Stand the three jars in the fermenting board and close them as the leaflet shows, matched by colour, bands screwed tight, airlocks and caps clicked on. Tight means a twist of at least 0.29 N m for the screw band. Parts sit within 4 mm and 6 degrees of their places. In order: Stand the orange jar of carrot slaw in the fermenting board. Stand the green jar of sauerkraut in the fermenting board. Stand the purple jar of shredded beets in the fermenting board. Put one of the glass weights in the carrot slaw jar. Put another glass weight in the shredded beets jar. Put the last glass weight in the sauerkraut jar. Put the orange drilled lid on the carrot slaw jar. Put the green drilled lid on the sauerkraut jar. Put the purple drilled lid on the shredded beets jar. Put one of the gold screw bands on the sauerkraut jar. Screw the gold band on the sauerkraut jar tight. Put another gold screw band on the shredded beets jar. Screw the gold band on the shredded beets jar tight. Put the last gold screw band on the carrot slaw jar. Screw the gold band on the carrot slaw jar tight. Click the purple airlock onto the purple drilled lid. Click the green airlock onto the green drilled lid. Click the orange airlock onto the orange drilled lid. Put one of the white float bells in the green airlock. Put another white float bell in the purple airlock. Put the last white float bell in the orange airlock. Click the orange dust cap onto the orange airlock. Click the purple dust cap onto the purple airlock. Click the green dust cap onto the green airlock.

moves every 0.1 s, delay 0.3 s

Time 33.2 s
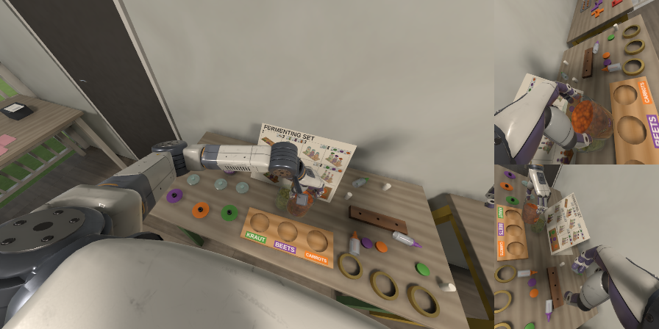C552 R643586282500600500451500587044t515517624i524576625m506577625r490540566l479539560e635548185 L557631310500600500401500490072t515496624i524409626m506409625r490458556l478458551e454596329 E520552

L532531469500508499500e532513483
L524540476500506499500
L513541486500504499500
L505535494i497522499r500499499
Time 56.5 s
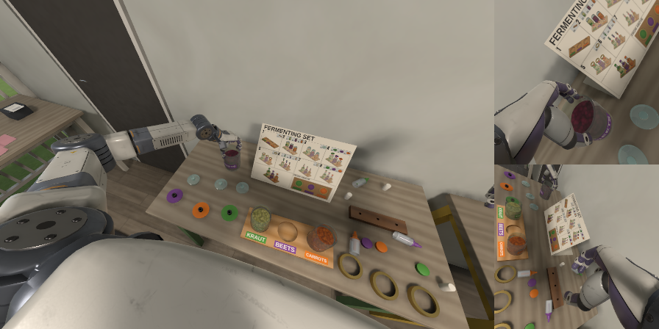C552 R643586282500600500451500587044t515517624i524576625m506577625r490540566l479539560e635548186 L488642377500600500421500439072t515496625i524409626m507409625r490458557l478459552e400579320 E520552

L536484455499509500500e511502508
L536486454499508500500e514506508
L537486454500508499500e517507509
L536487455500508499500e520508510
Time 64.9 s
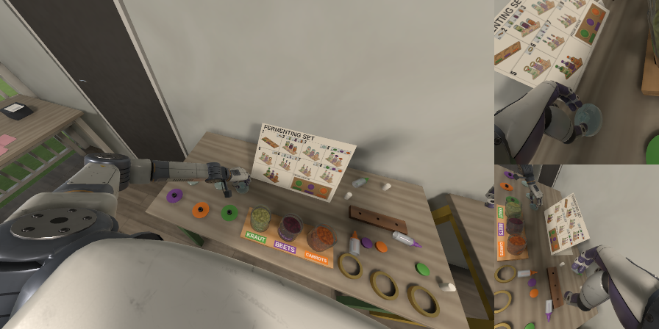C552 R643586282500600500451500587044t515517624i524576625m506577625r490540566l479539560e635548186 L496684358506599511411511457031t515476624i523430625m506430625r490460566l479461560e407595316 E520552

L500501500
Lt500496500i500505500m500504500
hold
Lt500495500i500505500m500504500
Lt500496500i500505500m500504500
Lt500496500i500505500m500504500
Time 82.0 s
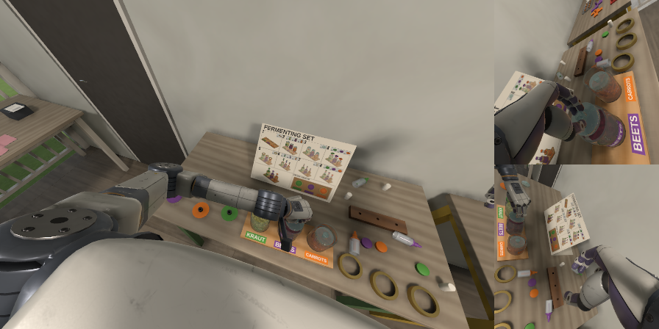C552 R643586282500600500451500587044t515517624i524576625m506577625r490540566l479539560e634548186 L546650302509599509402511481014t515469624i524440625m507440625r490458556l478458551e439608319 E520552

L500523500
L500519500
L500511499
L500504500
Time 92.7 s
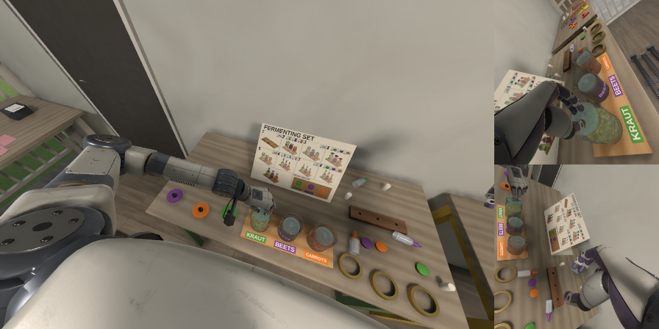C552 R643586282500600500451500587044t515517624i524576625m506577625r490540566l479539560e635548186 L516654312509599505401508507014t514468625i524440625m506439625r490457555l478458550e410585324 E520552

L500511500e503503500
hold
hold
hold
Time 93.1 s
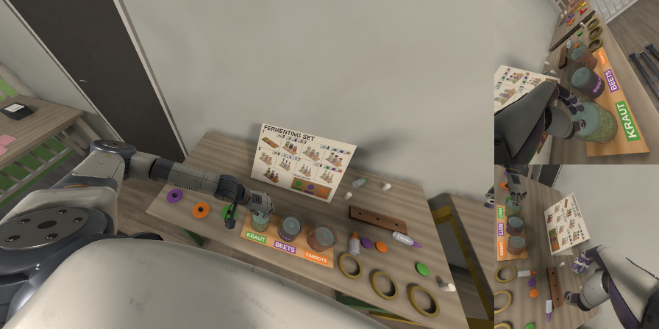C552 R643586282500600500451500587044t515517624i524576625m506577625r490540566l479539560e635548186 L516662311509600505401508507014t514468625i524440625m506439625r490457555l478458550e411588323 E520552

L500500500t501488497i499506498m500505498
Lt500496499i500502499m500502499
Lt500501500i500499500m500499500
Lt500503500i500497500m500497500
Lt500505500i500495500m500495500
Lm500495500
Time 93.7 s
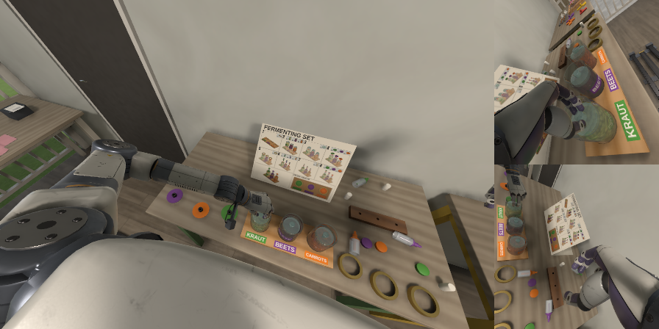C552 R643586282500600500451500587044t515517624i524576625m506577625r490540566l479539560e635548186 L516662312509599505401509507016t514470625i524439625m506438625r490457555l478458550e411588323 E520552

L501500500i500497500m500495501
Lm500494501
Lt500502500m500493501
Lt501503500
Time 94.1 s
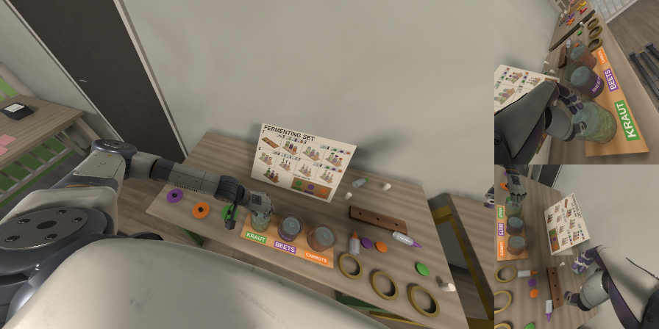C552 R643586282500600500451500587044t515517624i524576625m506577625r490540566l479539560e635548186 L516662312509599505401509507022t514473625i524435625m506437624r490457555l478458550e411588323 E520552

Lm500492502
Lm500492502
Lt500504500m500491502
Lm500491502
L500494501t501510500i500495500m500485502r500502504l500502504
L500483501t501511500m500483502l500501503
L490475503500497501500t501510500m500485502r500502507l501502506
L472475506499493501500t500505500m500503500r500500504l501501503
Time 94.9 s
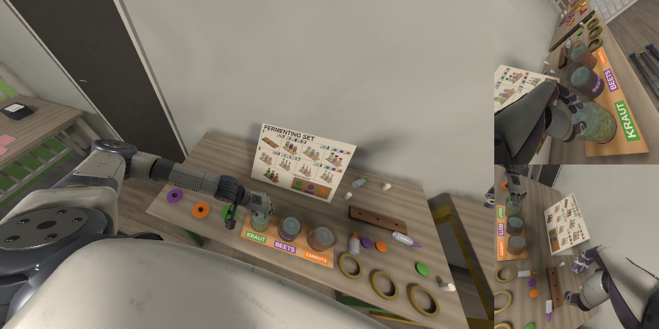C552 R643586282500600500451500587044t515517624i524576625m506577625r490540566l479539560e635548186 L516662311509599505401509507022t514472624i524434625m506435624r490457556l478458551e411588323 E520552

L454485510499490501500t500498500m500509499r500500503l500500502
L445500512499489501500t500495500r500500502l500500502
L443514513499488501500r500500502
L444521514498488501500r500500502
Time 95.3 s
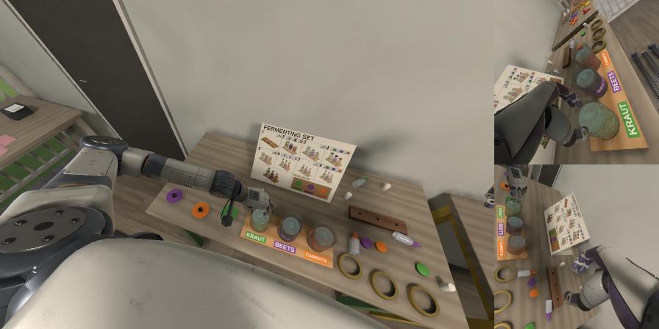C552 R643586282500600500451500587044t515517624i524576625m506577625r490540566l479539560e634548185 L506653314508600505400508499041t515483624i524430625m506425626r490459562l478461556e400581319 E520552

L446525514498488501500r500500502l501500502
L447526513498488501500
L446527513499488501500r500501501
L445526513499488501500
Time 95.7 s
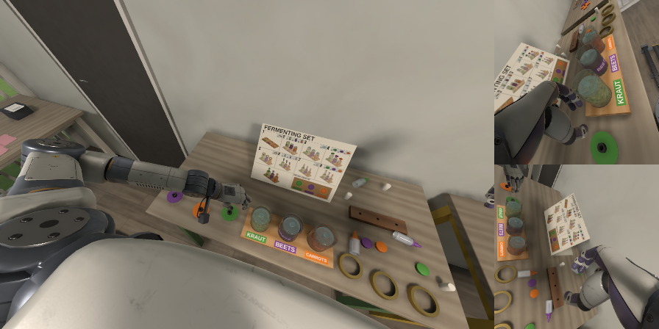C552 R643586282500600500451500587044t515517624i524576625m506577625r490540566l479539560e635548186 L485659319506600504402507483034t515478624i524430625m506429625r490459565l478461558e386574307 E520552

L445526513499488501500
L447526513498489501500
L454523512498490501500
L462519510499492501500
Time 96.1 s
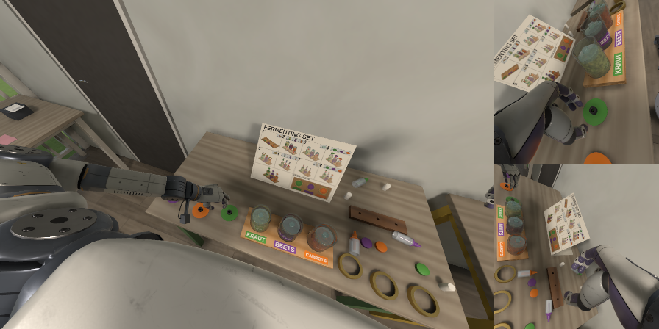C552 R643586282500600500451500587044t515517624i524576625m506577625r490540566l479539560e635548186 L466669324504600503405505469034t515478624i524430625m506429625r490460566l479461559e378569299 E520552

L475512506500494501500
hold
L497501501500499500500
hold
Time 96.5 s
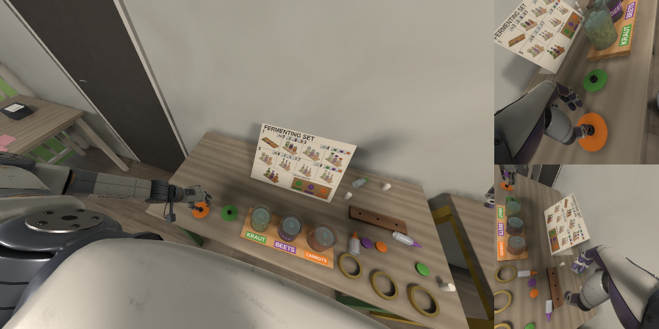C552 R643586282500600500451500587044t515517624i524576625m506577625r490540566l479539560e635548185 L447678328503600502410503456034t515478624i524430625m506429625r490460566l479461559e376568295 E520552

hold
L500511500
L499521500
L499526500
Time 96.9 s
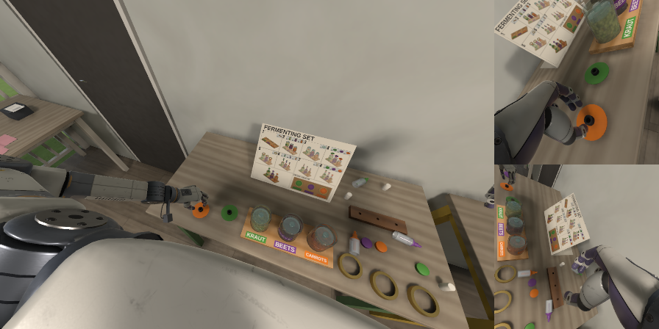C552 R643586282500600500451500587044t515517624i524576625m506577625r490540566l479539560e635548186 L447678329503600502411504455034t515478624i524430625m506429625r490460566l479461559e376568295 E520552

L499522501
L500514500
hold
hold
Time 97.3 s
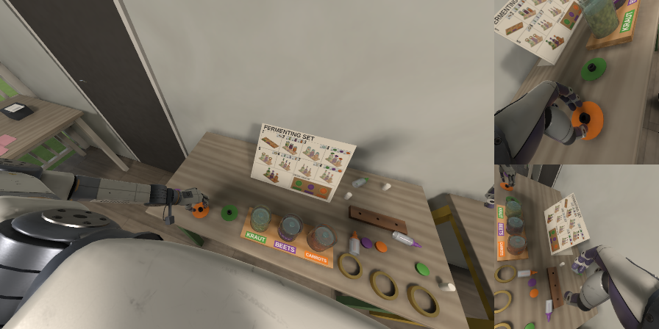C552 R643586282500600500451500587044t515517624i524576625m506577625r490540566l479539560e635548186 L446686329503600501411504455034t515478624i524430625m506429625r490460566l479461559e378575295 E520552

Lt500499501
hold
Lt501496500i500505500m500505500
Lt501495500
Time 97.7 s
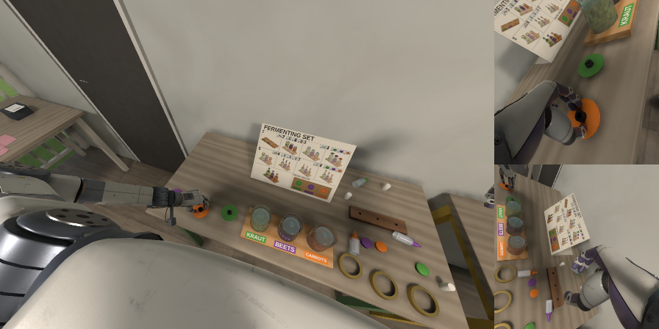C552 R643586282500600500451500587044t515517624i524576625m506577625r490540566l479539560e635548186 L446687329503600502411503455034t514478624i524430625m506429625r490460566l479461559e378576295 E520552

Lt501494500i500505500m500505500
Lt500495500i500505500m500505500
Lt500495500i500505500m500505500
Lt500495500i500506500m500505500
Li499500500m500499500
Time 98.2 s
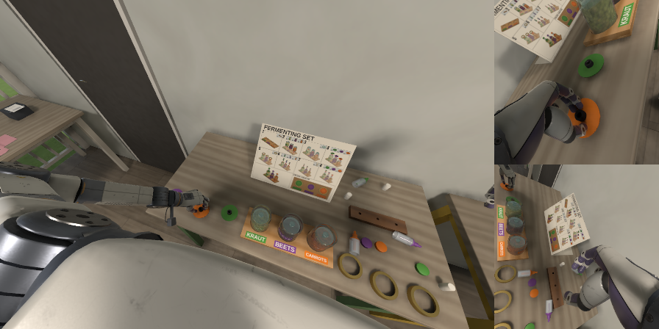C552 R643586282500600500451500587044t515517624i524576625m506577625r490540566l479539560e635548186 L446687329503600502411503455023t515473624i524435626m506435625r490460566l479461559e378576295 E520552

Lt500494500
Lt500494500
Lt500494500
Lt500493499
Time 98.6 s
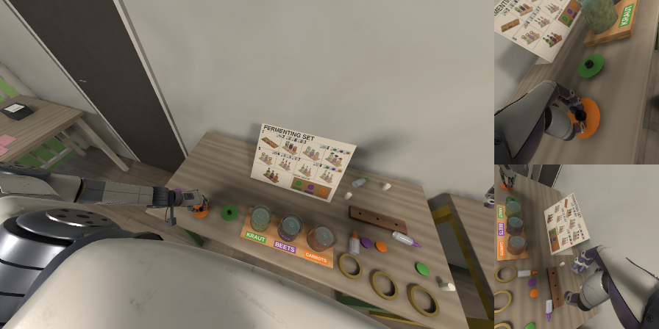C552 R643586282500600500451500587044t515517624i524576625m506577625r490540566l479539560e635548186 L446687329503600502411503455019t515470625i524437626m506435626r490460566l479461559e378576295 E520552

Lt500492499
Lt500492499
L500502501t501495499i500505499m500503499
Lt501491497i499508498m500506498r500500498l500500498
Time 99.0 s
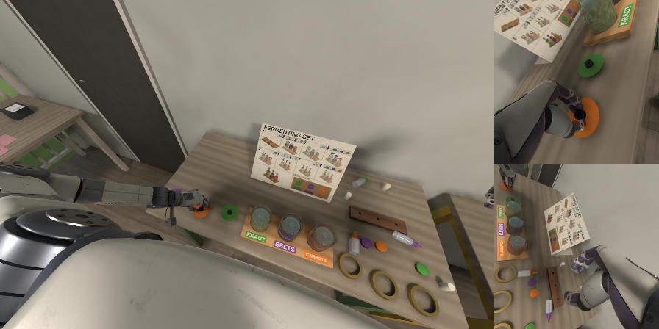C552 R643586282500600500451500587044t515517624i524576625m506577625r490540566l479539560e635548186 L446687329503600502411503455016t515466625i523435626m506434626r490460566l479461559e378576295 E520552

Lt502487495i499510497m500509497r500500497
Lm500507497l501500497
Lr500500497
Lr500500497l501499498
Ll500500498
L500497500m500506498r500500497l500500498
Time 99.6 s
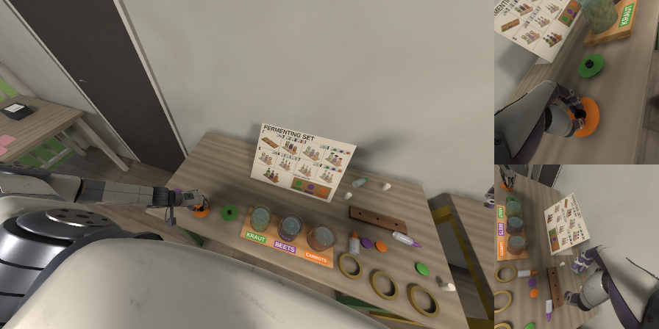C552 R643586282500600500451500587044t515517624i524576625m506577625r490540566l479539560e635548186 L446687329503600502411503455014t515465625i524437626m506436625r490460562l479461556e378576295 E520552

L500488500
L502473500500501500500r500499497l500499498
L505460499
L513452497500502500500
L523452492499503500500r500499498l500499498
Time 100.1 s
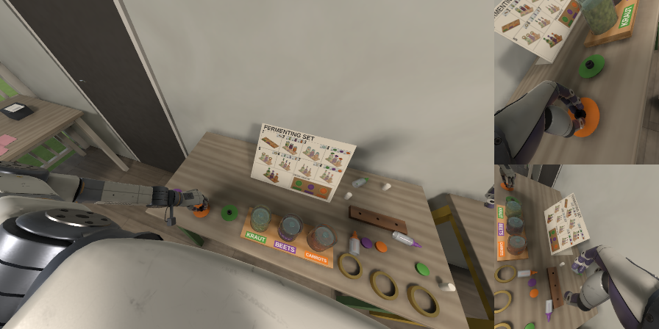C552 R643586282500600500451500587044t515517624i524576625m506577625r490540566l479539560e635548185 L447684329503600502411503455013t515465625i524437626m506436625r490460559l479460554e377572295 E520552

L535456489499504500500
L544464487500505500500
L550472486500506500500r499498499
L554478485500506499500
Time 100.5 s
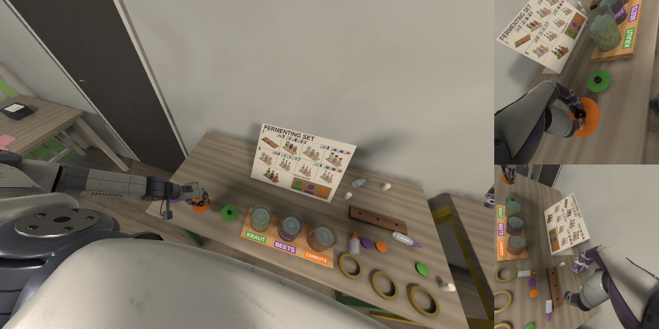C552 R643586282500600500451500587044t515517624i524576625m506577625r490540566l479539560e635548186 L455664327503600501409503459013t515465625i524437626m506436625r490459557l478459551e375561295 E520552

L556483485500506499500e520521527
L558486484500507499500
L558488485500507500500
L558489484500507500500
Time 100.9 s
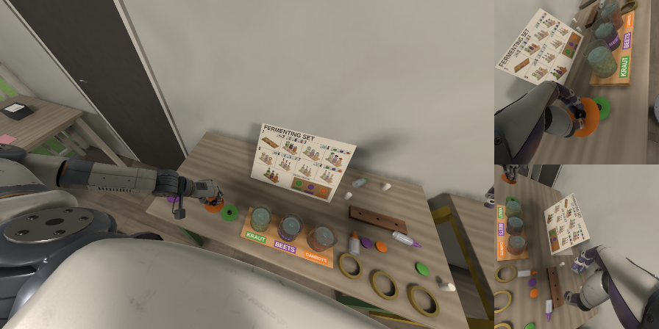C552 R643586282500600500451500587044t515517624i524576625m506577625r490540566l479539560e635548186 L473655321503600501406503465013t515465625i524437626m506436625r490457556l478458551e380567301 E520552

L557489485500506500500
L558488484500506500500
L557488484500507500500
L557488484500507499500e556519529
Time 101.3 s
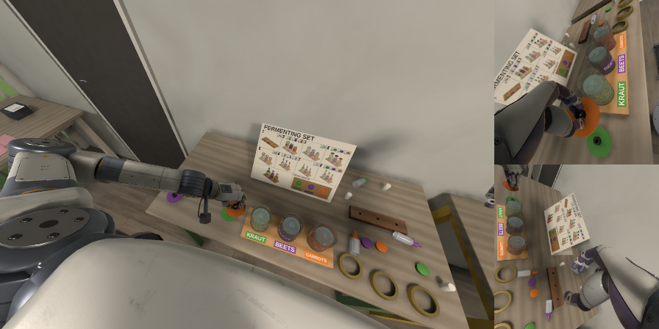C552 R643586282500600500451500587044t515517624i524576625m506577625r490540566l479539560e635548186 L498650314503600501403503475013t515465625i524437626m506436625r490457556l478458551e394578314 E520552

L557488484500507499500
L557489484500506500500
L558488484500506500500
L558488484500506500500
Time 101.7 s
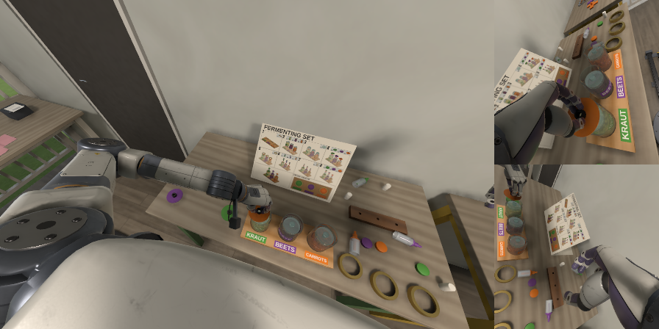C552 R643586282500600500451500587044t515517624i524576625m506577625r490540566l479539560e635548186 L521645307504600500401504484013t515465625i524437626m506436625r490457556l478458551e415587326 E520552

L557489484500507499500
L557490484501507499500e563500507
L557492484501507500500
L557496484500507500500
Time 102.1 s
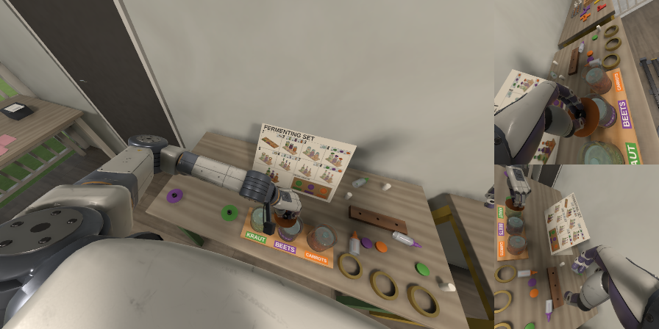C552 R643586282500600500451500587044t515517624i524576625m506577625r490540566l479539560e635548186 L543641301503600500400503493013t515465625i524437626m506436625r490457556l478458551e440592331 E520552

L555506485500506499500
L549519487500505499500
L536529489500504499500
L519533494
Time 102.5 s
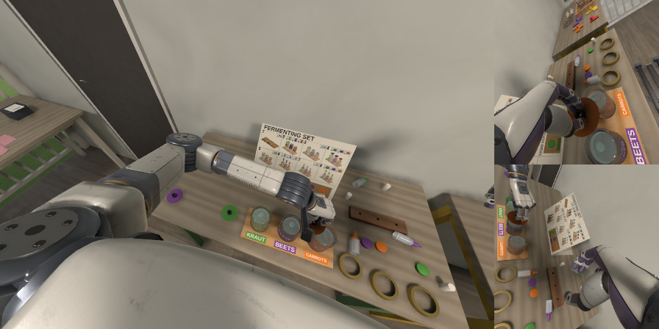C552 R643586282500600500451500587044t515517624i524576625m506577625r490540566l479539560e635548186 L566639294503600500400503502013t515465625i524437626m506436625r490457556l478458551e465591330 E520552

L506527499
L499516501
hold
L499501500500500500500
